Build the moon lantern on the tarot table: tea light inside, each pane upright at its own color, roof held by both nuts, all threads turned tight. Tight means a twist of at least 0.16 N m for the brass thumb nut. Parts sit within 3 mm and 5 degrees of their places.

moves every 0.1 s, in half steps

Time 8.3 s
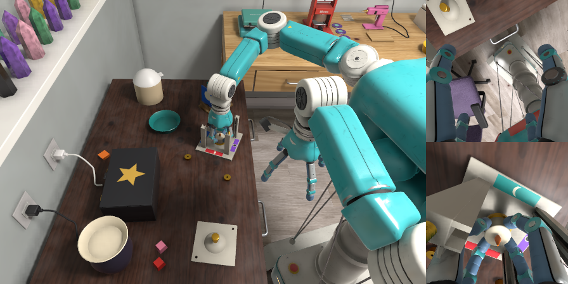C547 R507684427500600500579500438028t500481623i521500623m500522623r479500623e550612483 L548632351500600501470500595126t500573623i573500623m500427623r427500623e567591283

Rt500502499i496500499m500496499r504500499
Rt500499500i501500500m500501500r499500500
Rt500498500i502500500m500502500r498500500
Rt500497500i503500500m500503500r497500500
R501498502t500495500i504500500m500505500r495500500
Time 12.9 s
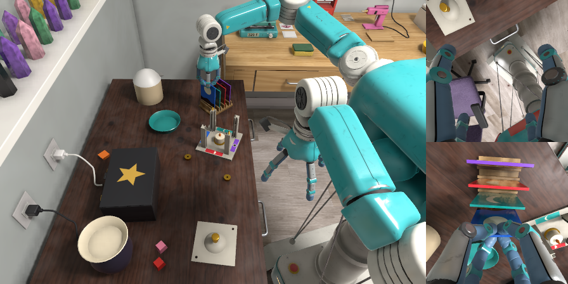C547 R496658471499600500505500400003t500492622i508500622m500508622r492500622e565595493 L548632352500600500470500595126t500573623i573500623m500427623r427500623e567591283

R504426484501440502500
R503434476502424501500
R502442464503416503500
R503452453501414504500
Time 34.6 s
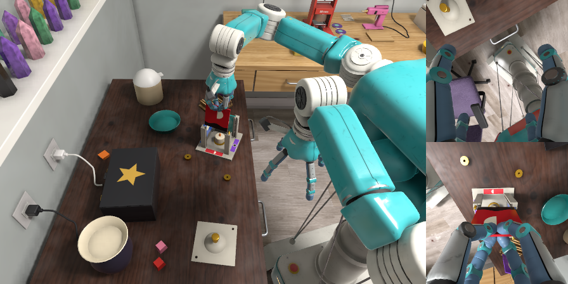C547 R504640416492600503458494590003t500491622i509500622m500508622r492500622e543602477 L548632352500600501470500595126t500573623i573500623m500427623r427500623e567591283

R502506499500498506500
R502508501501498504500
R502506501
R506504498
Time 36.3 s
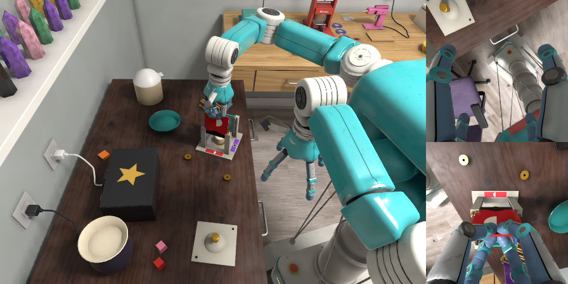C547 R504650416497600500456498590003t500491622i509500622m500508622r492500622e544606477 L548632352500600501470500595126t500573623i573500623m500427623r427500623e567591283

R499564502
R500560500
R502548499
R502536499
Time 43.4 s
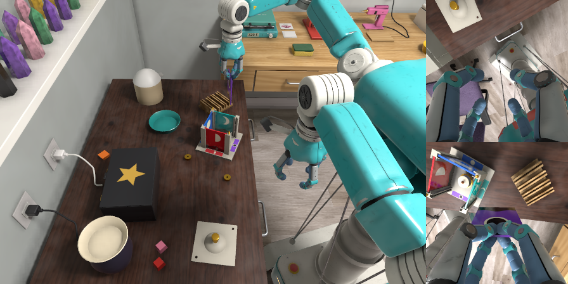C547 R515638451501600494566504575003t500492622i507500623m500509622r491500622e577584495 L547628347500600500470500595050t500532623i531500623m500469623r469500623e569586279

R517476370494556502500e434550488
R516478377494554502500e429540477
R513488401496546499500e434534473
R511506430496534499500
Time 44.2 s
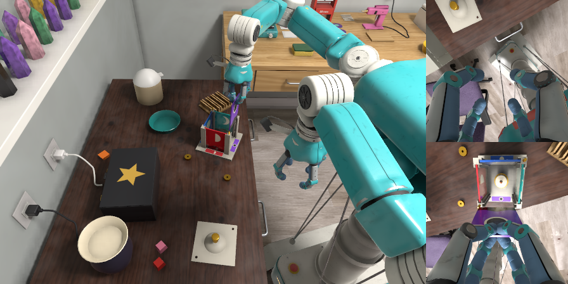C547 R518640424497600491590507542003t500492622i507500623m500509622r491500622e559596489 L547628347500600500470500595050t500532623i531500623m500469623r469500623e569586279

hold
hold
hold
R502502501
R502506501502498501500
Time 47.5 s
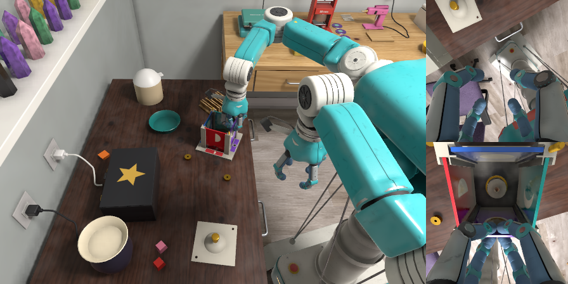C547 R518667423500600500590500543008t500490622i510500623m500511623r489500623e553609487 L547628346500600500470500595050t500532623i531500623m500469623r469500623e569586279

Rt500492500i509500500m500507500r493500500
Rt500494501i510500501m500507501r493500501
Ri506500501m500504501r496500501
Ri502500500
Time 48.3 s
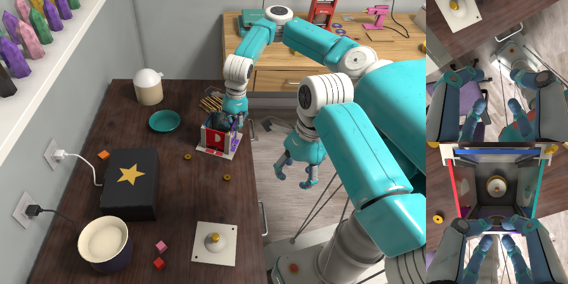C547 R518664423500600500590500543024t500482623i518500623m500518623r482500624e553607487 L547628347500600500470500595050t500532623i531500623m500469623r469500623e569586279

R499426484500508500500t500497500
R494436458500514500500
R491458432500518500500
R487490410500518500500
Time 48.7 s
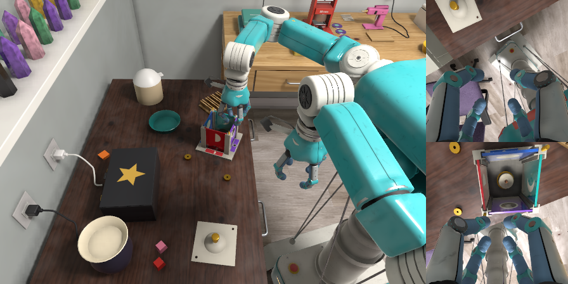C547 R516652414500600500594500534029t500479623i521500623m500521623r479500624e547607480 L547628347500600500470500595050t500532623i531500623m500469623r469500623e569586279

R486514400500518500500
R485528398500516500500
R485530398500516500500
R485532396498516501500
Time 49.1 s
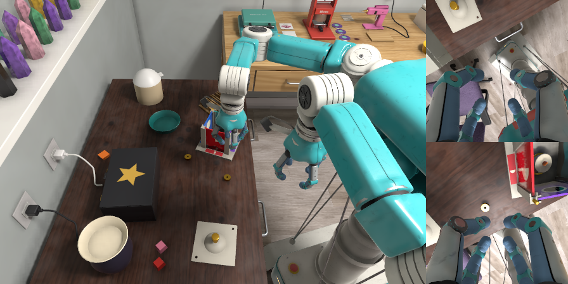C547 R513657393500600500597500522029t500479623i521500623m500521623r479500624e533615462 L547628347500600500470500595050t500532623i531500623m500469623r469500623e569586279

R485532398499516502500
R486530400501516502500
R485530398500516500500
R485532398498514501500
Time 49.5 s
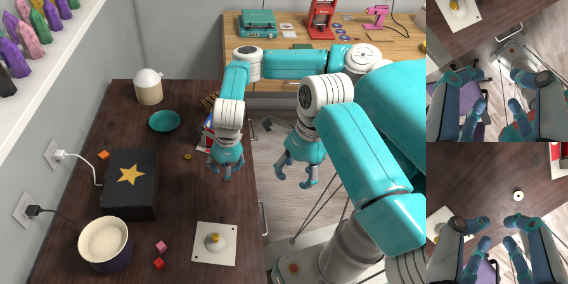C547 R510664371500600501599500511029t500479623i521500623m500521623r479500624e526620441 L547628346500600500470500595050t500532623i531500623m500469623r469500623e569586279

R488532399498514501500
R487530398498516501500
R485530398500516500500
R486528402501514502500
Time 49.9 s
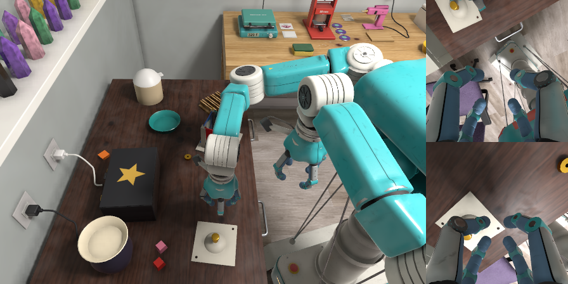C547 R506671349500600500600500499029t500479623i521500623m500521623r479500624e526623419 L547628346500600500470500595050t500532623i531500623m500469623r469500623e569586279

R488526410499512502500
R491520432498508501500
R494512458
R498504480
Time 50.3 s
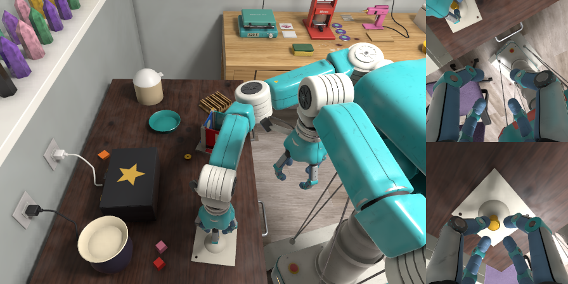C547 R504676334500600500600500493029t500479623i521500623m500521623r479500624e529624402 L547628346500600500470500595050t500532623i531500623m500469623r469500623e569586279

hold
hold
hold
R501508502
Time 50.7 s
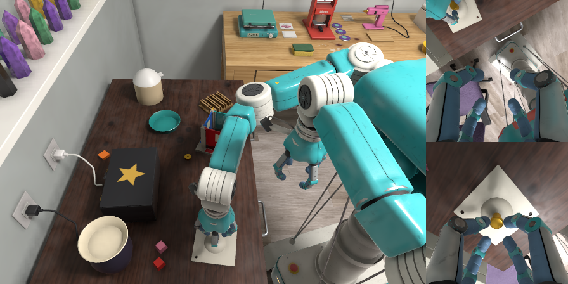C547 R504676333500600500600500494029t500479623i521500623m500521623r479500624e529624401 L547628347500600500470500595050t500532623i531500623m500469623r469500623e569586279

R499520502501498502500
R500530500
R502530499t500504500i496500500m500495500r505500500
R502522501t500505500i495500500m500494500r506500500
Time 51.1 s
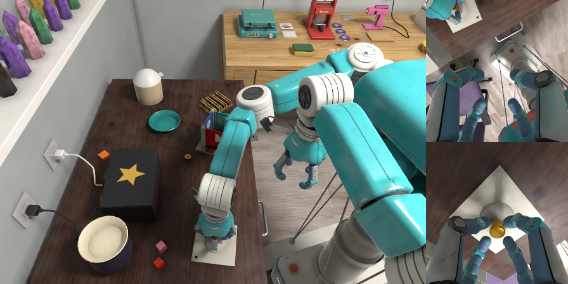C547 R504682333499600500600501494028t500479623i521500623m500520623r480500624e530626401 L547628346500600500470500595050t500532623i531500623m500469623r469500623e569586279

R501510502t500505500i495500500r506500500
Rt500505500i495500500m500494499r507500499
R502498499t500505500i495500500m500494499r506500499
Rt500505500i495500500m500494500r506500500
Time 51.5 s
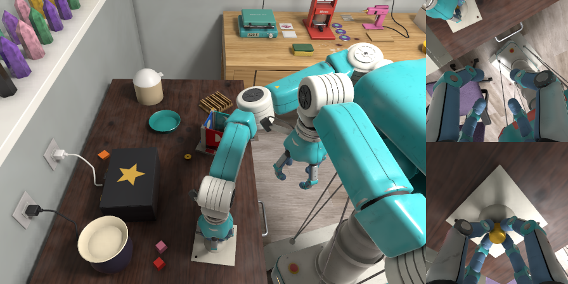C547 R504684333499600500600501494015t500486623i515500623m500514623r487500624e530627401 L547628346500600500470500595050t500532623i531500623m500469623r469500623e569586279

R502496499t500500499i495500500m500500499r501500500
Rt500508496i488500494m500488493r512500493
Rt500516490i477500485m500477484r524500484
R502494499
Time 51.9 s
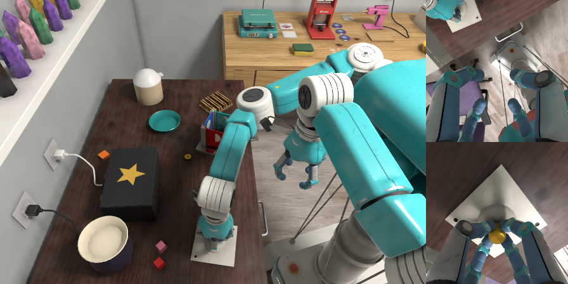C547 R504684333499600500600501494011t500488622i512500623m500512622r488500623e530627401 L547628346500600500470500595050t500532623i531500623m500469623r469500623e569586279

R500478500m500478487
R498458501498498501500
R491432505498492501500t500513492
R484412511500484500500t500514492i478500485m500477486r524500484
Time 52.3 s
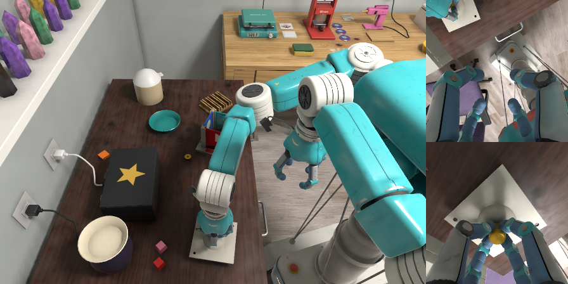C547 R503676333499600500600501497011t500488622i512500623m500512623r488500623e529623401 L547628346500600500470500595050t500532623i531500623m500469623r469500623e569586279

R482412524500474500500t500516490i475500482m500475483r527500481
R482424539500466500500t500518488i473500480m500472480r529500478
R486438558500462500500t500519487i472500478m500471478r530500476
R492450573500462500500r530500477
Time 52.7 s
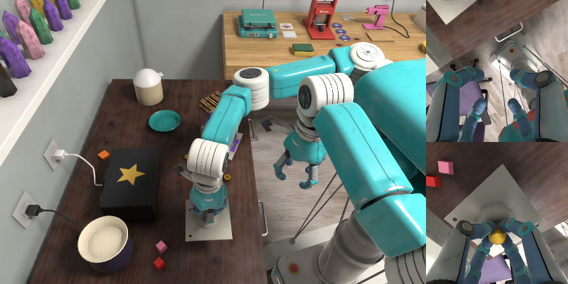C547 R499660341499600500598501520010t500489622i512500623m500512622r489500623e526615409 L547628346500600500470500595050t500532623i531500623m500469623r469500623e569586279

R499466590500462500500t500519488
R505476603500460500500
R509480612502460499500
R514480613502462499500
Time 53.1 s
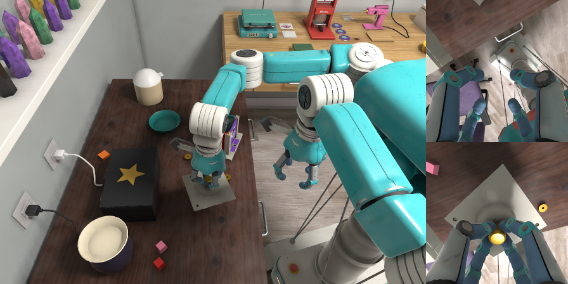C547 R499655362499600500588501547010t500489622i512500622m500512622r489500623e524613430 L547628347500600500470500595050t500532623i531500623m500469623r469500623e569586279

R516482614500462500500
R519482615500462500500
R521480615500462500500
R519480615502460499500
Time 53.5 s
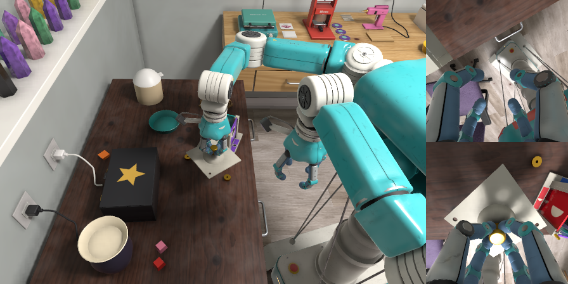C547 R502652386499600499571501570010t500489622i512500622m500512622r489500623e529611454 L547628347500600500470500595050t500532623i531500623m500469623r469500623e569586279

R518482613502460499500
R518482611500462500500
R516480612500462500500
R515482610500462500500
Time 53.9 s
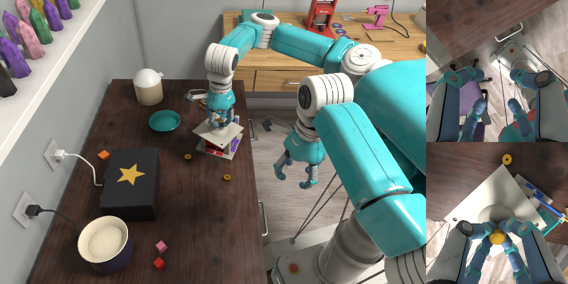C547 R506648411499600499548501588010t500489622i512500622m500512622r489500623e541606474 L547628347500600500470500595050t500532623i531500623m500469623r469500623e569586279

R513492594502466499500
R508506571502474499500
R503520541500484500500
R501526516
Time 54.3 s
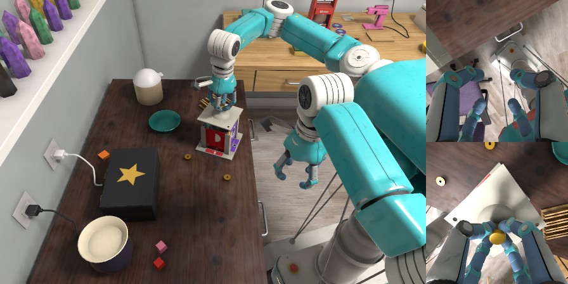C547 R507650426499600499531501595010t500489622i512500622m500512622r489500623e551602485 L547628347500600500470500595050t500532623i531500623m500469623r469500623e569586279

R501518504
hold
Rm499471479r530501477
hold
Rm499471479r530501477
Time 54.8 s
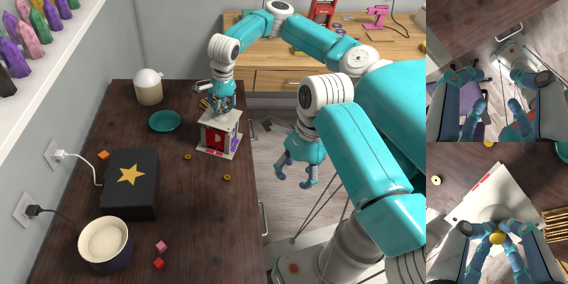C547 R507653427499600499530501595010t500489622i512500622m500512622r489500623e552603485 L547628347500600500470500595050t500532623i531500623m500469623r469500623e569586279

R498500501503494495500m499471479r530501477
R498502499504490491500m499471479r530501477
R498502499t500518489m499471479r530501477
R500502500501498498500m499471479r530501477
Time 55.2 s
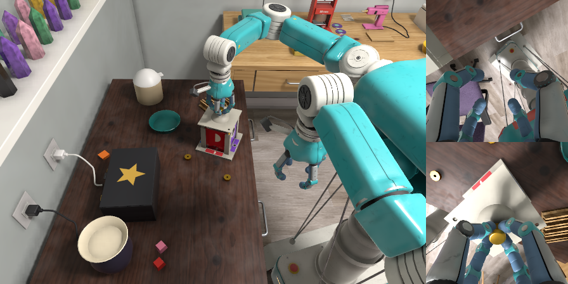C547 R506654427504600501526498597010t500489622i512500622m500512622r489500623e550605483 L547628346500600500470500595050t500532623i531500623m500469623r469500623e569586279

R502506501i472501479m499471479r530501477
R502508501i472501479m498471479r530501477
R501508502i472501479m498471479r530501477
R502506499m498471479r530501477
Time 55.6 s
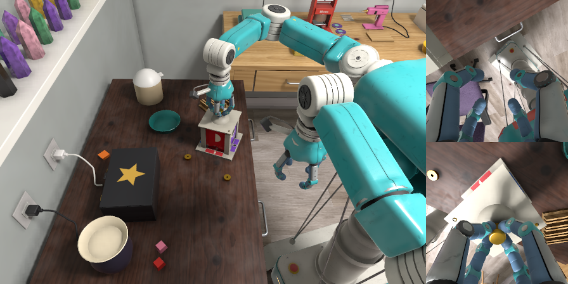C547 R507656427504600501526498597010t500489622i512500622m500512622r489500623e550605483 L547628346500600500470500595050t500532623i531500623m500469623r469500623e569586279

R502506499i472501478m498471478r530501476
R502506501i472501478m498471478r530501476
R502504501i472501479m498471479r530501477
R502504499i472501479m498471479r530501477
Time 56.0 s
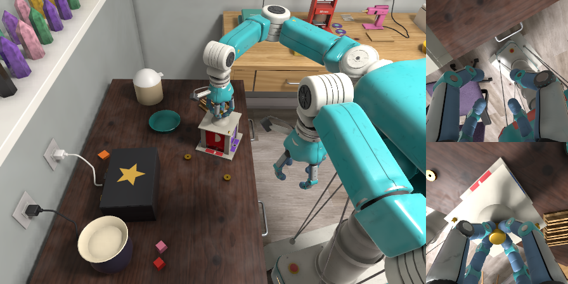C547 R507657427504600501526498597010t500489622i512500622m500512622r489500623e550606483 L547628347500600500470500595050t500532623i531500623m500469623r469500623e569586279

R500502500i472501479m498471479r530501477
Ri472501479m498471479r530501477
Ri472501479m498471479r530501477
Ri472501479m498471479r530501477
R500498500i472501479m498471479r530501477
Ri472501479m498471479r530501477
Ri472501479m498471479r530501477
Ri472501479m498471479r530501477
Rt499516491i475501483m498475483r527501481
Rt500507497i489500494m499489494r512500494
Rt500499500i501500500m500501500r499500500
Rt500498500i502500500m500502500r498500500
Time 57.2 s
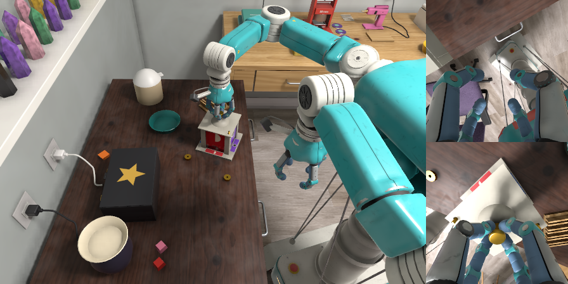C547 R507658427504600501526498597013t500487623i513500623m500514623r487500624e550606483 L547628346500600500470500595050t500532623i531500623m500469623r469500623e569586279

Rt500497500i503500500m500502500r498500500
Rt500496500i503500500m500503500r497500500
Rt500493500i507500500m500507500r493500499
Rt500495500m500506500r493500499
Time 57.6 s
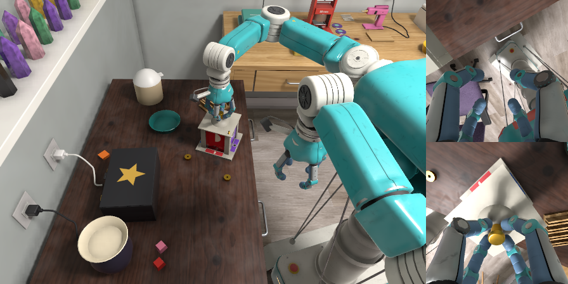C547 R507658427504600501526498597023t500481623i518500623m500518623r482500623e550606483 L547628346500600500470500595050t500532623i531500623m500469623r469500623e569586279

Rr495500500
Rt500499500
R502496501
R502484501
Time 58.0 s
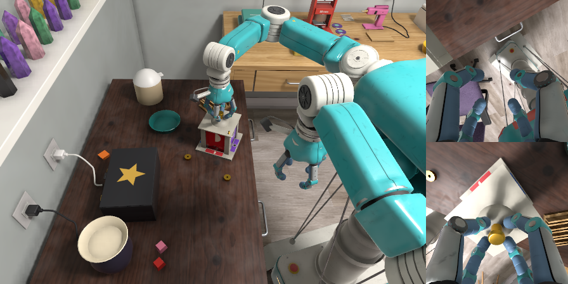C547 R507658427504600501526498597028t500480623i521500623m500521623r479500623e550606483 L547628346500600500470500595050t500532623i531500623m500469623r469500623e569586279

R502470501500498500500t500497500i503500500m500503500r498500500
R503452495500486500500
R504440486498470501500r498500500
R505456467499450502500
